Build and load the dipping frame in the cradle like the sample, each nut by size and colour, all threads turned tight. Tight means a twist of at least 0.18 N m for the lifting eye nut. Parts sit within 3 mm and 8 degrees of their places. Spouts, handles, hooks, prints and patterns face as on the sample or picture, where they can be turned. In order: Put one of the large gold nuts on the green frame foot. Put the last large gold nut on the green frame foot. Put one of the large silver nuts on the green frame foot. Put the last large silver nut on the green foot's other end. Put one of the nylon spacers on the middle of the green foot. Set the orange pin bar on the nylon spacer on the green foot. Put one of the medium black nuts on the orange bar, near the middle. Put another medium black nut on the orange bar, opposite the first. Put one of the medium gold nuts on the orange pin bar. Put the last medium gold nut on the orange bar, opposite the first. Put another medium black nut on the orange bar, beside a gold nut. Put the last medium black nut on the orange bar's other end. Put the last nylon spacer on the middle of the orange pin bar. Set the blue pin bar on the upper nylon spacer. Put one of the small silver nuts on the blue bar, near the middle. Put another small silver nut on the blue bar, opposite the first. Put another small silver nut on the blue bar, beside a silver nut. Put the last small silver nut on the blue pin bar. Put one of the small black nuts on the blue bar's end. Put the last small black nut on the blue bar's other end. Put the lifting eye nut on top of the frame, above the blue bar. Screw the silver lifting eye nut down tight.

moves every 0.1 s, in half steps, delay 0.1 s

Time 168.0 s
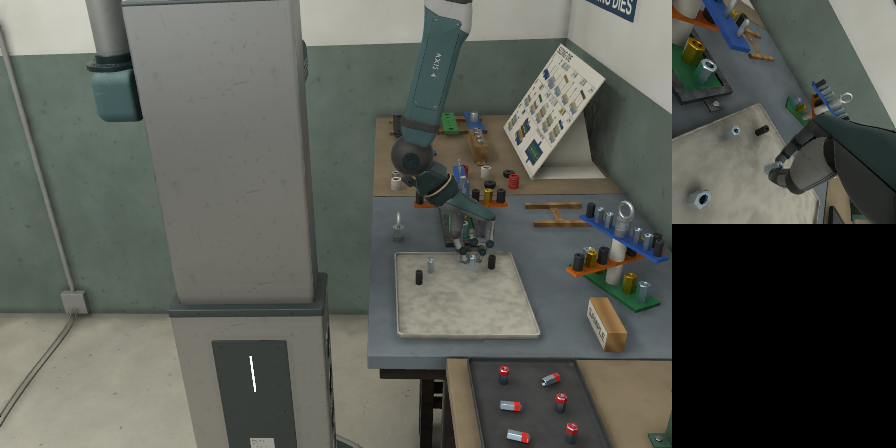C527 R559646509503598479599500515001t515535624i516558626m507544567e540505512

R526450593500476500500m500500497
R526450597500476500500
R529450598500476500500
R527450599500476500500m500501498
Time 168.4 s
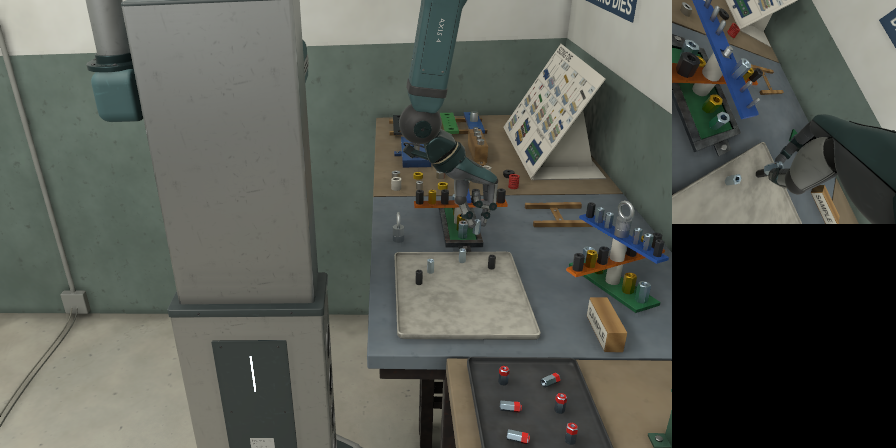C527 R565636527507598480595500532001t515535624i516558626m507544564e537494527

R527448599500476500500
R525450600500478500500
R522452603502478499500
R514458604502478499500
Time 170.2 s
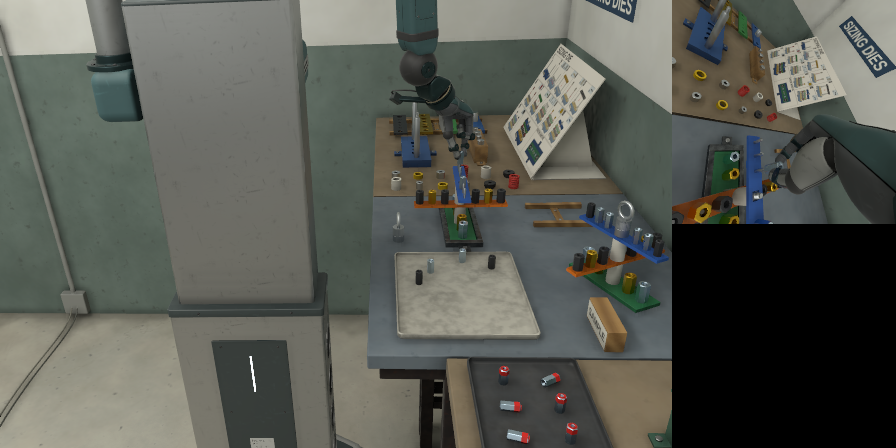C527 R564623575514598484575500567001t515535624i516558626m507545563e525484555

R500518500
R500522500
R500526500t502509497
R497524499
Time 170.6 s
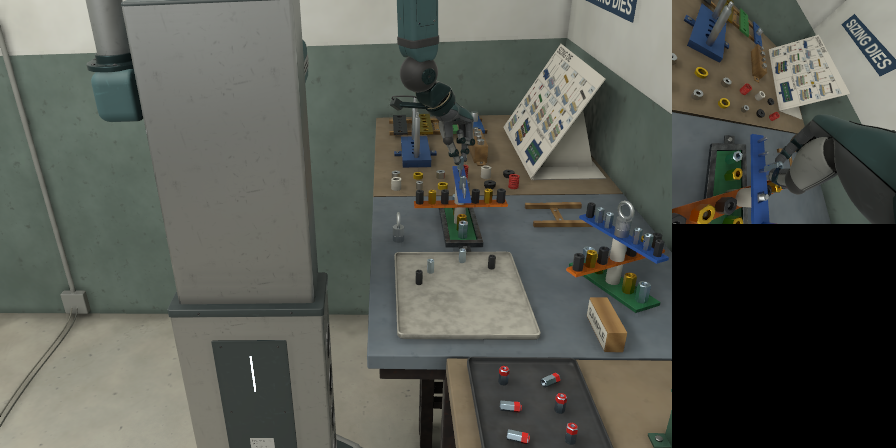C527 R564626575514598484575500567001t515535624i516558626m507545563e526486555

R499518498
hold
hold
hold
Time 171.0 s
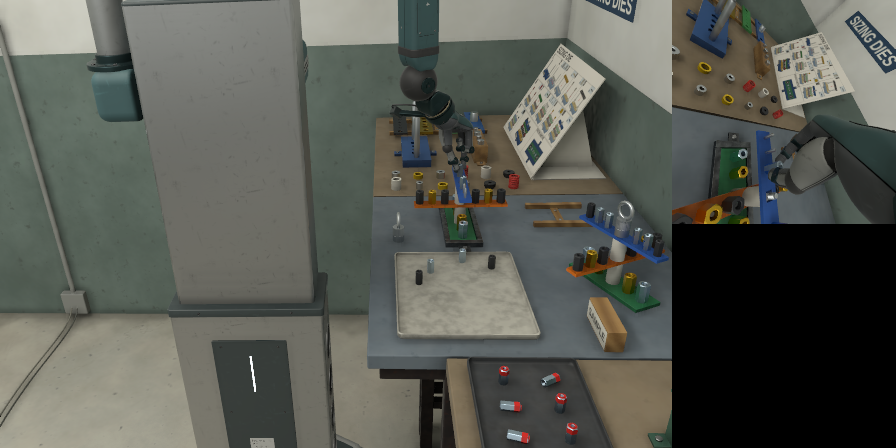C527 R564630575514598484575500567001t516535624i516558626m507545563e528490556

hold
Rt500505499i500495498
Rt499500500i500499500
Rt500498500i500502500
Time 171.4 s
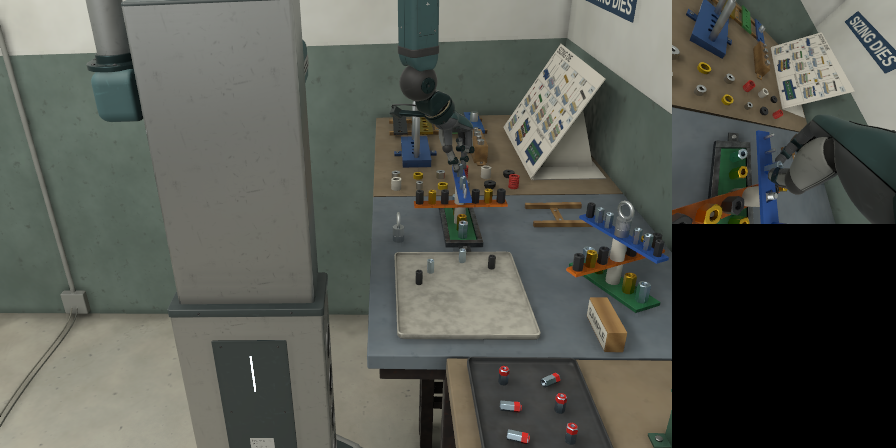C527 R564630575514598484575500567002t516534624i516558625m507545563e528490556

Rt500496500i500504500
Rt500494500i499508500m500500502
Rt500494500i499507500m500499507
Rt499497500i499504500m500499505
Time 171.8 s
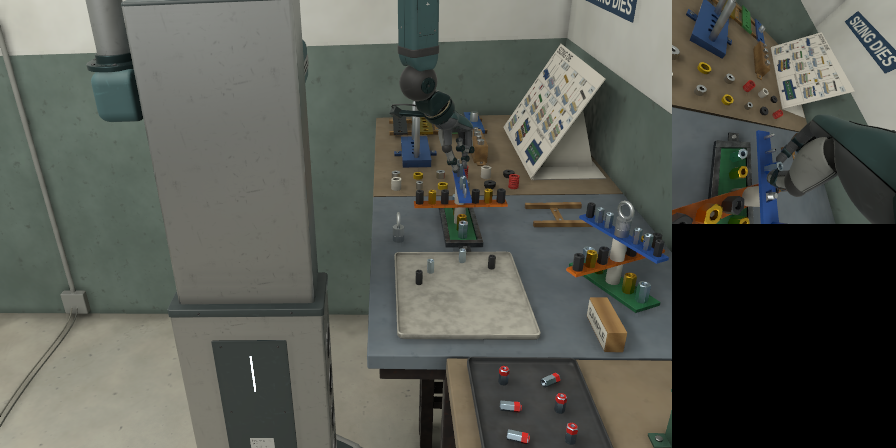C527 R564630575514598484575500567008t516530624i516562626m507545563e528490556

Rm500498505
R499490498m500498504
R499474496
R490462476502506499500m499500502
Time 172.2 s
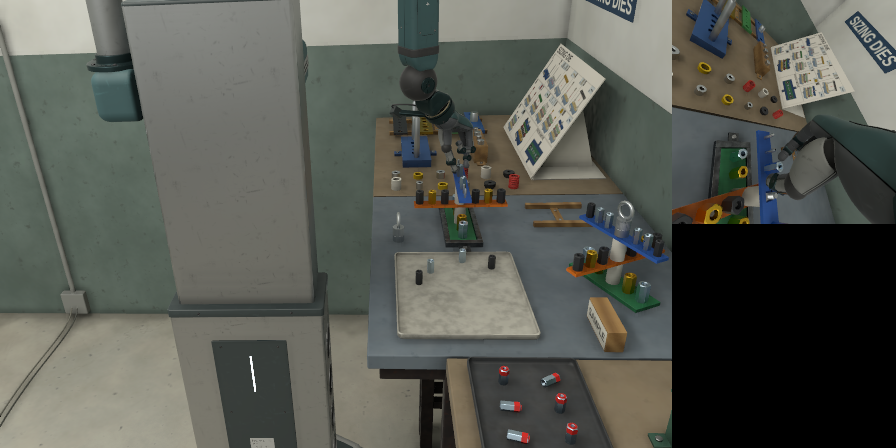C527 R563629574514598484575500567012t515527624i515566626m507542570e527489556

R478458444503514501500m499501502
R468468416503520503500
R464482400503526503500
R461496393503528503500m500501502
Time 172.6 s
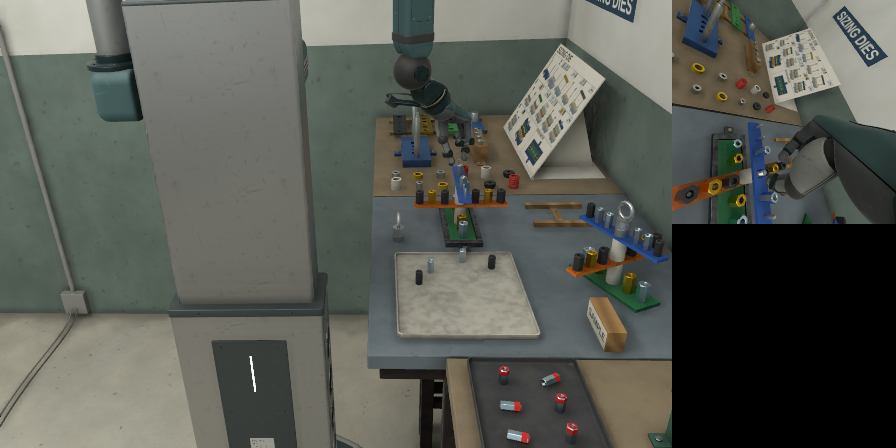C527 R558621562512598485581499558012t515527624i515566626m506542572e526481547

R461508391503532503500
R461520393503534503500
R462530395503534503500
R464544398503534503500
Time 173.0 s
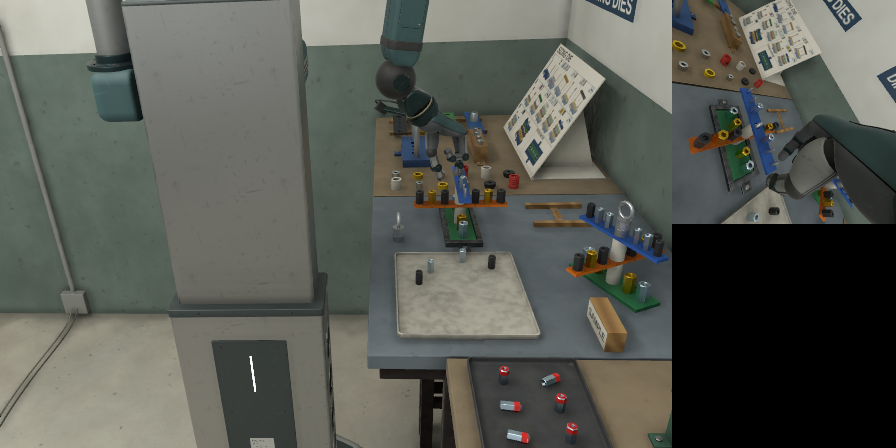C527 R550623541506599486592500538012t515527624i515566626m506543574e532484534

R466560406503534501500
R470574415504532500500
R474584424503530501500
R478580435503526501500
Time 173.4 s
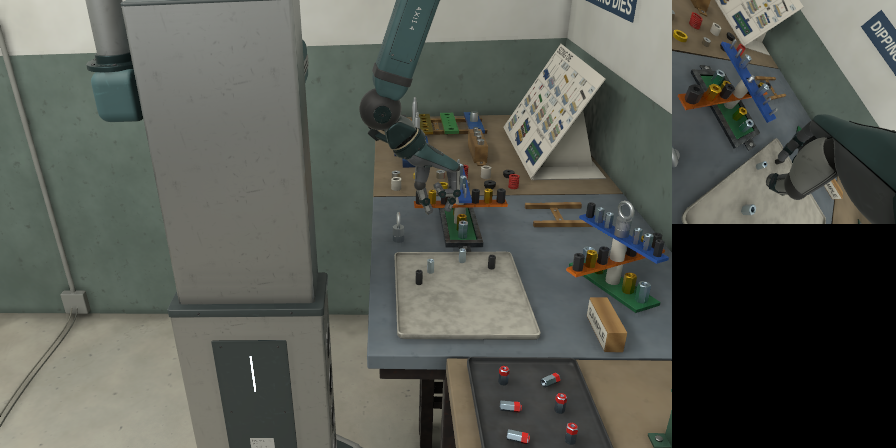C527 R543636523502599488599500516012t515527624i515566626m506543574e539501520

R482568449502520499500
R486546465500514500500
R491528478500508500500
R497514488500504500500
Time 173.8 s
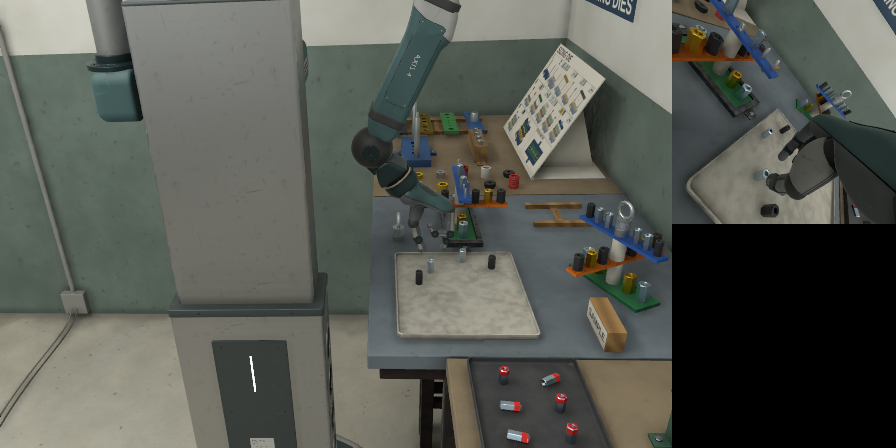C527 R540649514500599490600500503012t515527624i515566626m506543574e541514512

hold
hold
hold
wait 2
R500516504
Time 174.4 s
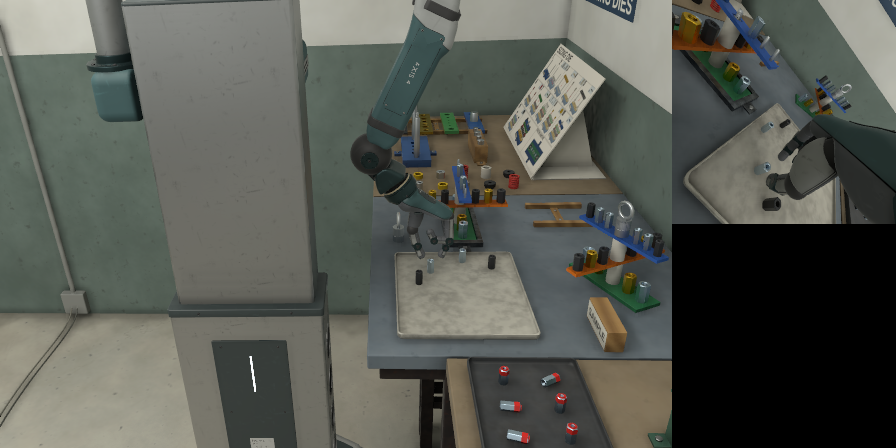C527 R540650514500599490600500502012t515527624i515566626m506543574e541514511

R499528507500498500500
R499530509500496500500
R500522506
R500512504
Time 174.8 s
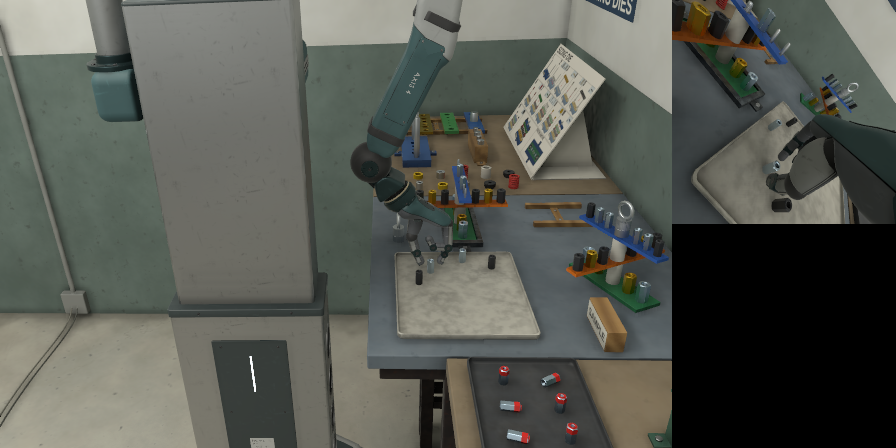C527 R540655515500599489600500503012t515527624i515566626m506543574e542520512

hold
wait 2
Rt500504500i500494500
hold
Rt500504500i500494500
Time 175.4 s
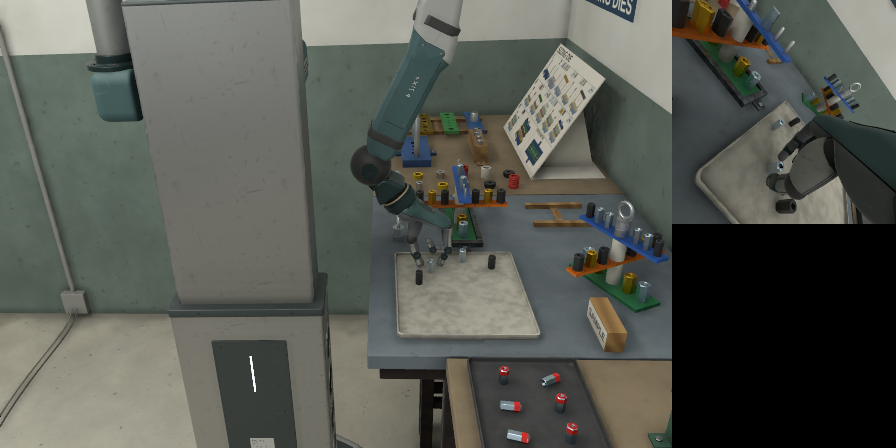C527 R540656515500599490600500504009t515529624i515564626m506543574e542520513

Rt500504500i501493500
Ri501494500
Rt500504500i501493499
Rt500502500i500496499
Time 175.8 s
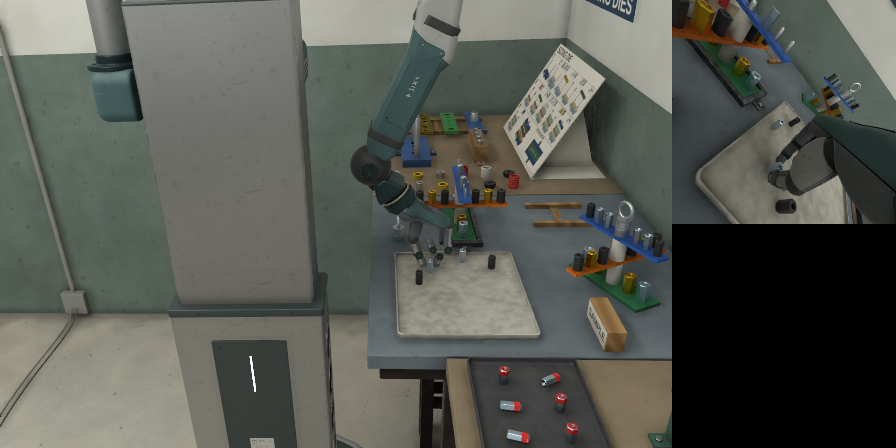C527 R540656515500599490600500504003t515532624i516558626m506543574e542520513

Rt501506498i501493497m500500498
Rt501510497i502489496m500500497
Rt501511496m500500497
R500490500t501511497i502489497m500500497
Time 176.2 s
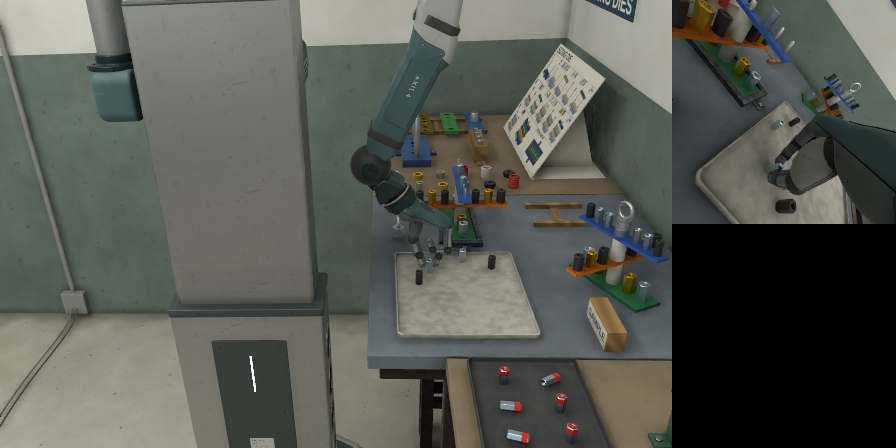C527 R540656515500599490600500504002t515533624i516556626m506543572e542520513

R503476501m500500497
R506458510500496500500i502489496m500500497
R513444523500492500500m500500497
R520434533500488500500
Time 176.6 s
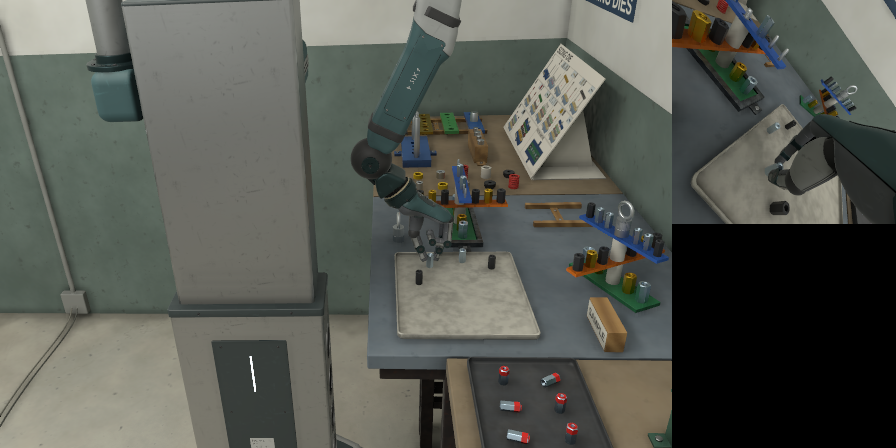C527 R540650516501599490600500505001t515533624i517556626m506543569e541512515

R526428543500486500500m500500497
R528424549500484500500
R531422555500482500500t502511497m500500497
R535424559500482500500
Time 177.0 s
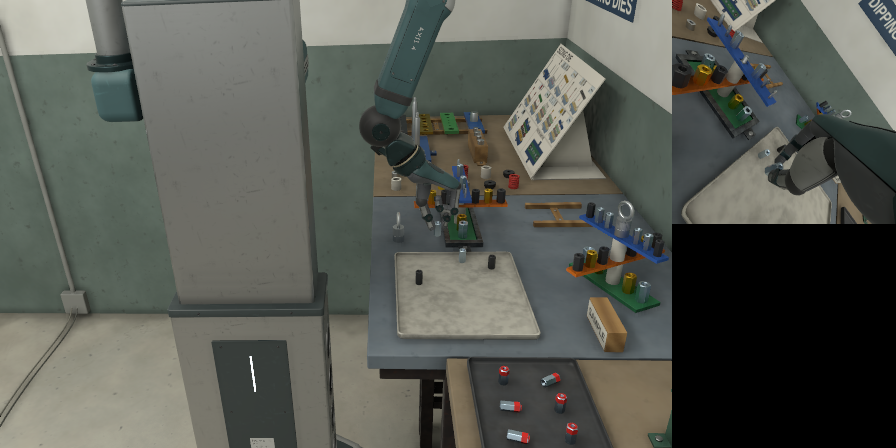C527 R546635525502599490599500516002t515533624i517556626m506544565e537494524

R537428565500482500500
R542442572500480500500m500501499
R545464581500480500500
R545486579500482500500
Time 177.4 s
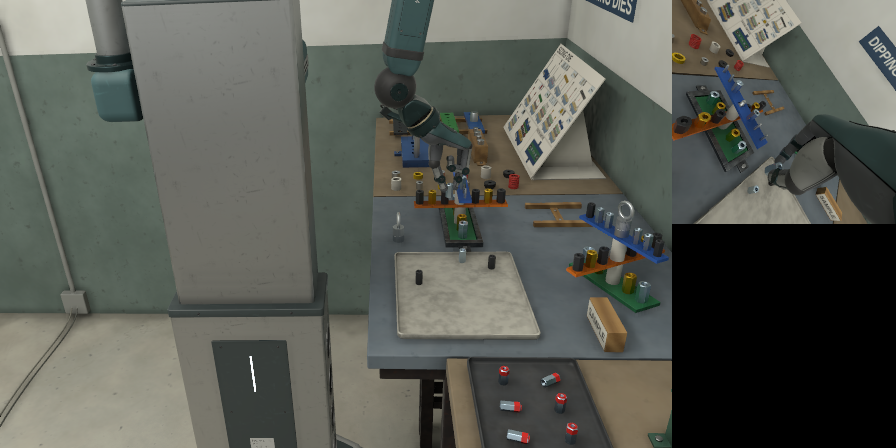C527 R554622538503599490596500529002t515533624i517556626m506544564e530480534

R538500567500486500500
R526506548500490500500
R516506528500494500500
R509504516
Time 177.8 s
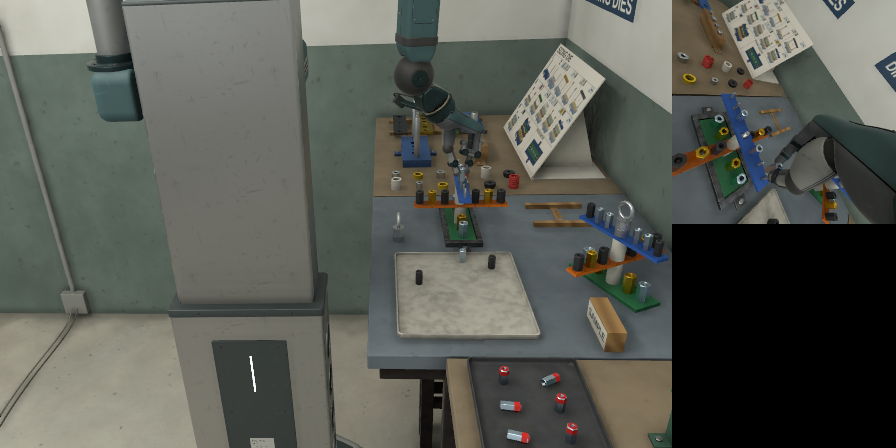C527 R561622550504599490592500538002t515533624i517556626m506544563e529481540

hold
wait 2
R498500501500500500500
hold
hold
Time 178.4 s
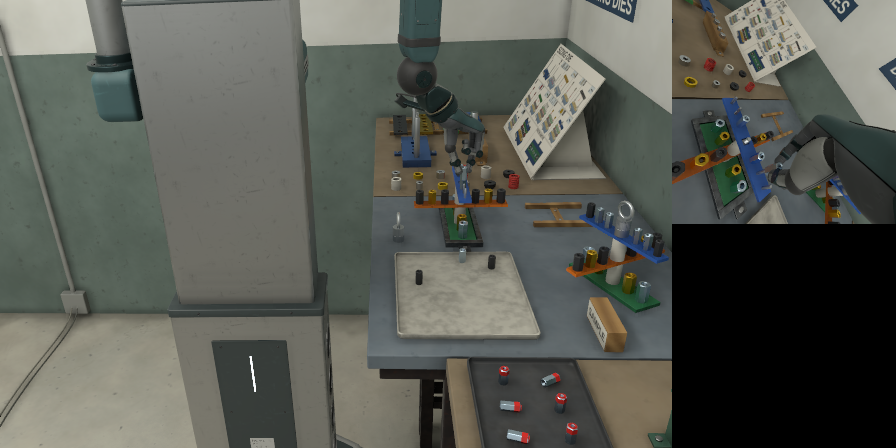C527 R561622552504599490592500539002t515533624i517556626m506544563e529481541

hold
R502504499
R504510500
R504516500
R503518501
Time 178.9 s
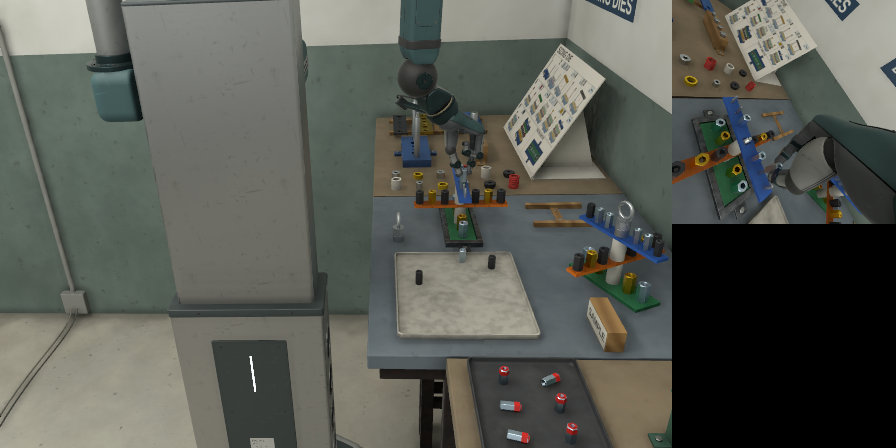C527 R562624552504599490592500539002t515533624i517556626m506544563e530483541

R500522500
R497526499
R500524500
R500518500
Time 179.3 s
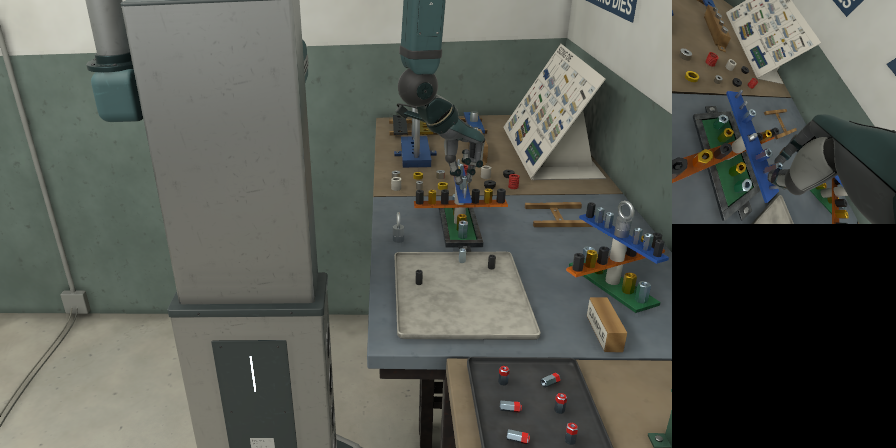C527 R562629551504599490592500539002t515533624i517556626m506544563e532488541

hold
hold
R500500500
hold
Rt502508498i500492498
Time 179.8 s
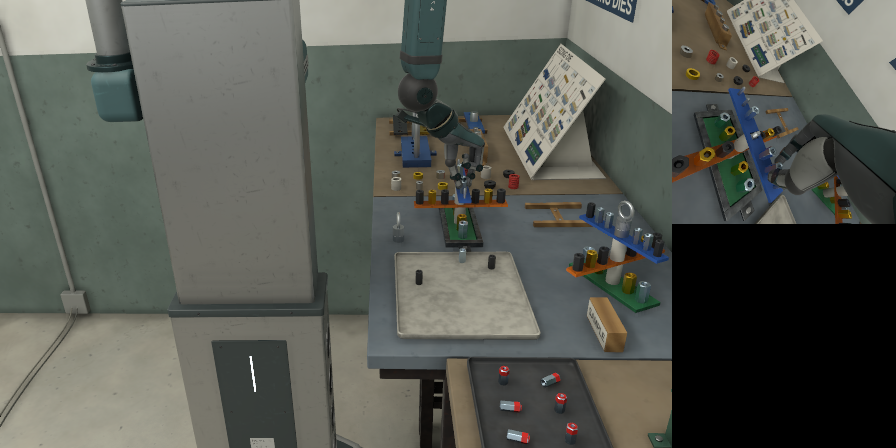C527 R562630552504599490592500539002t515533624i517556626m506544563e533489541

Rt501503499i500497499
Rt500499500i500501500
R500498500t500497500i501503500
Rt499495500i500505500
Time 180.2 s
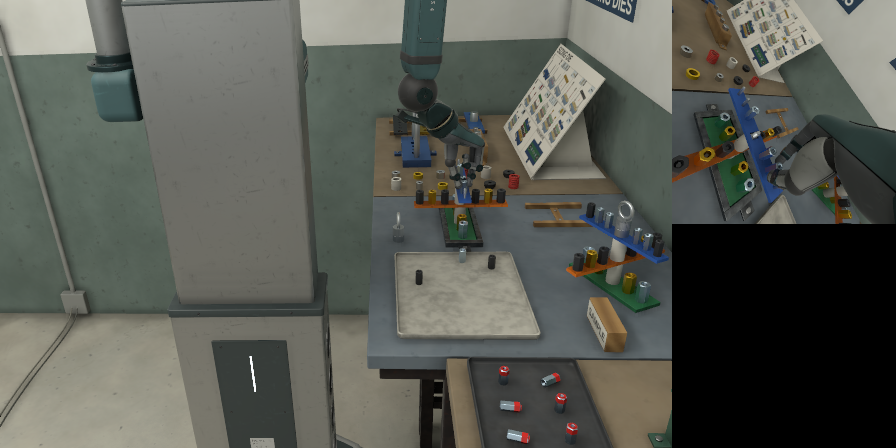C527 R562630552504599490592500539004t516532624i516558626m506544563e533489541

Rt499493500i499509499m500500502
Rt500496500i499507499m500499507
Rt500499500m500500505
R500498500t500502500i499501500m500500503
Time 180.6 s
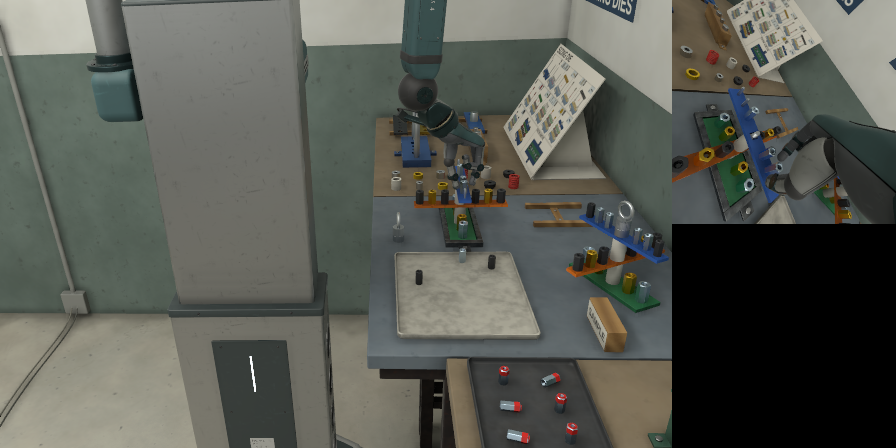C527 R562630552504599490592500539014t515526624i516566625m506544568e532489541

R499484496m500500502
R497472488500504500500t500501500m500500502
R492478458503514501500m500500502
R488500427505526502500m500500502
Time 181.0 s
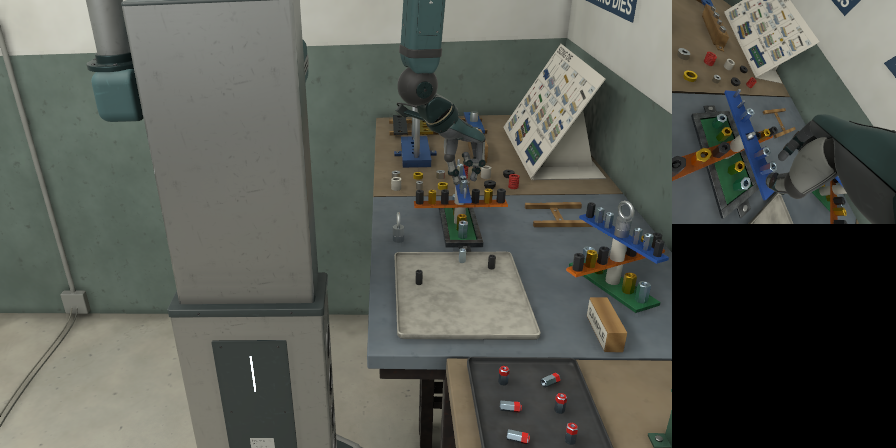C527 R562626550504599491593500537012t515528624i515566625m506544570e531486540

R487534413507532501500m500500502
R488564416509534501500m500500502
R489582425507532501500m500500502
R490584433507530501500m500500502
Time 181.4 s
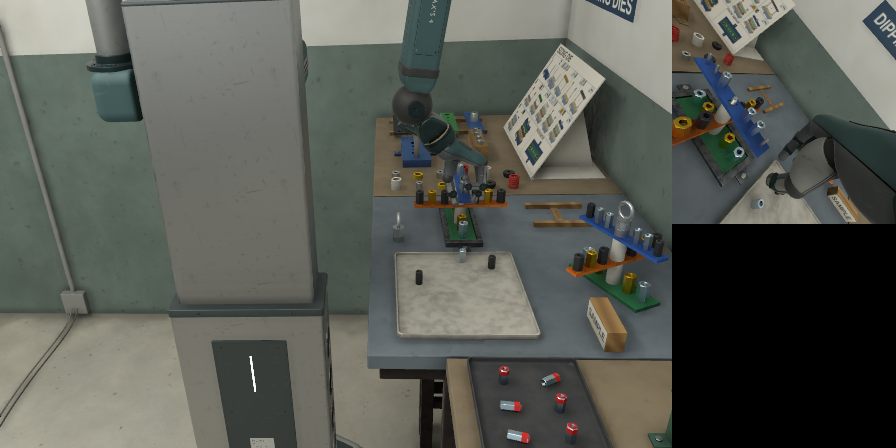C527 R559637532500600496599500513012t515528624i515566625m507543572e538496527

R490572444506524500500
R493556455504518500500
R497536471502512499500
R497520482
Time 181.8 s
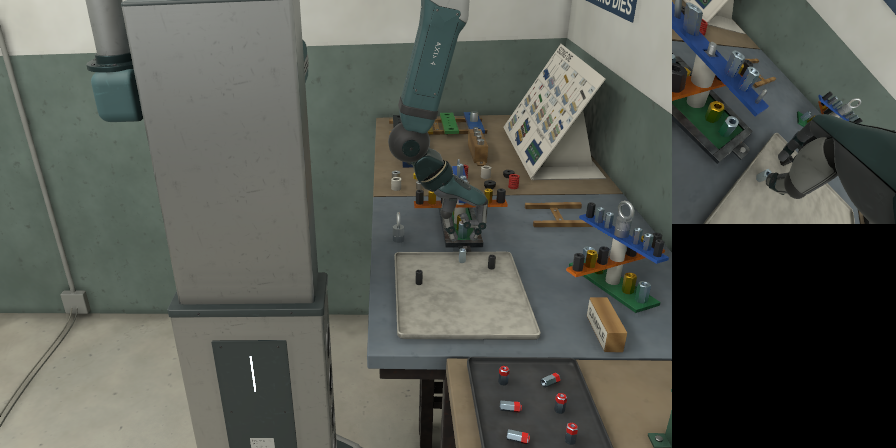C527 R557649523500600500600500499012t515528624i515566625m507543574e541509520

R499508492500504500500
R499502496500502500500
hold
hold
hold
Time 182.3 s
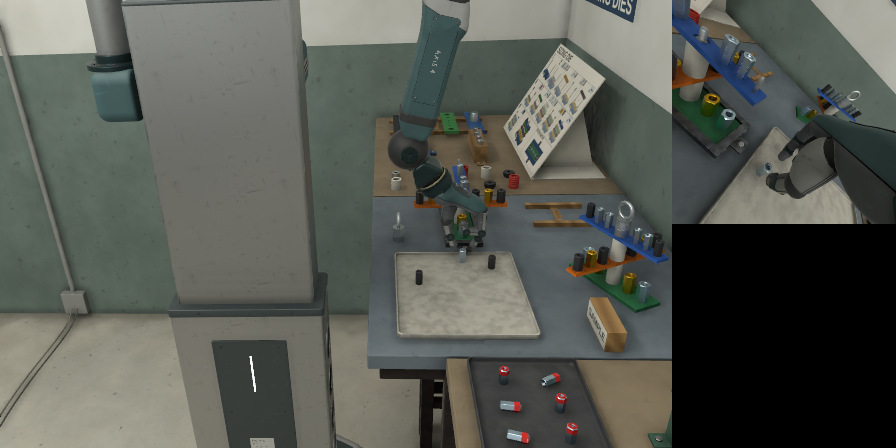C527 R557650522500600500600500497012t515528624i515566625m507543574e541510519

R500514504500498500500
R499528509
R499530509500496500500
R500522506
R501510504
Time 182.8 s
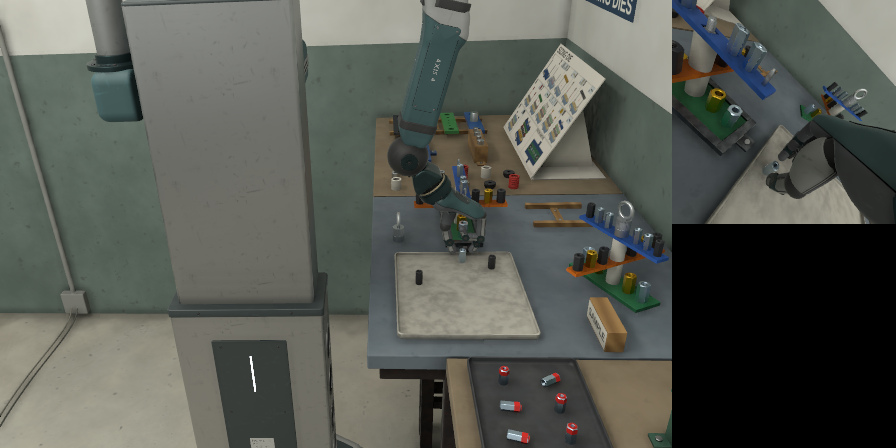C527 R557655524500600500600500499012t515528624i515566625m507543574e542515520

R501504502
hold
hold
Rt500505500i500495500
hold
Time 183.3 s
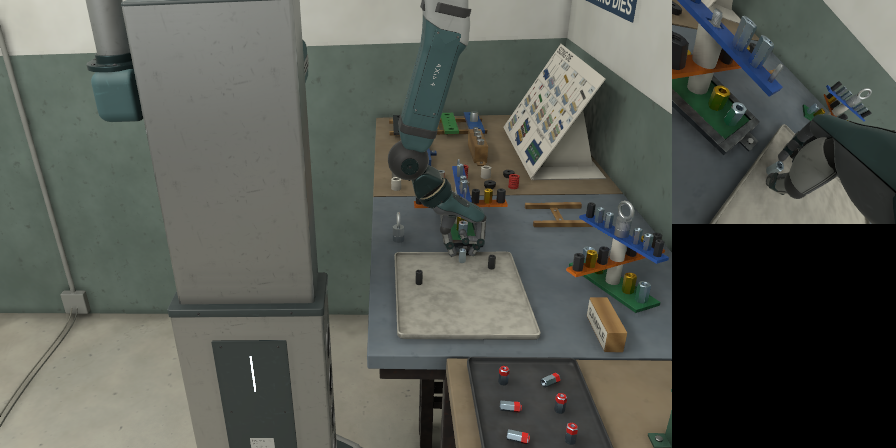C527 R557656524500600500600500499011t515529624i515565625m507543574e542516520

Rt500505500i501495500
Rt500504500i501495500
Rt500504500i501495500
Rt500504500i500495500
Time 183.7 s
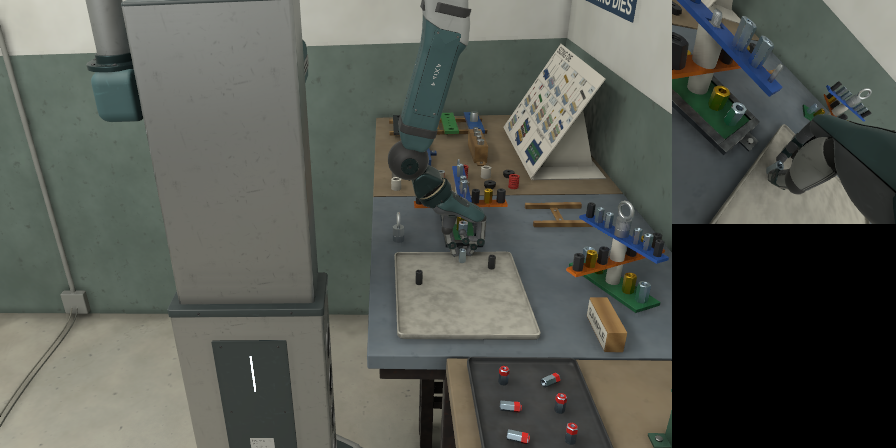C527 R557656524500600500600500499003t515534625i516560626m507543574e542516520

Rt500502499i500498499
Rt501506498i501494498m500500499
Rt501510496i502491496m500500497
hold
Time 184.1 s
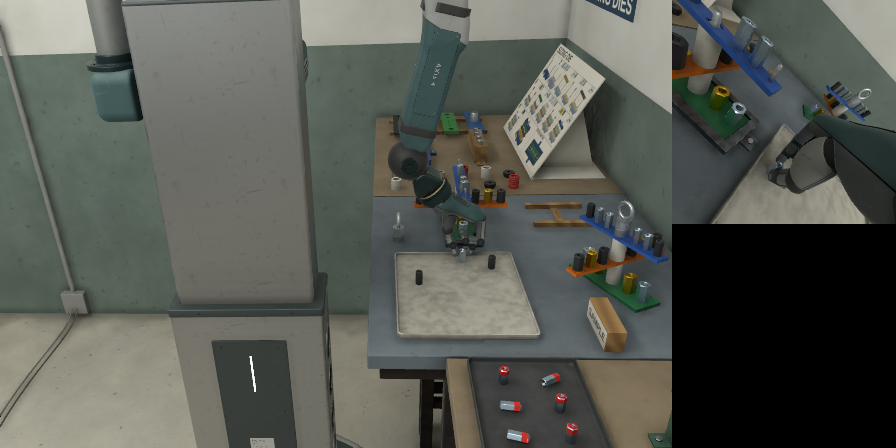C527 R557656524500600500600500499001t515535624i516558625m507544573e542516520

R498496501t500510497i501490497m500500497
R498482501m500500497
R496464506500498500500t501510497m500500497
R485446521500494500500m500500497
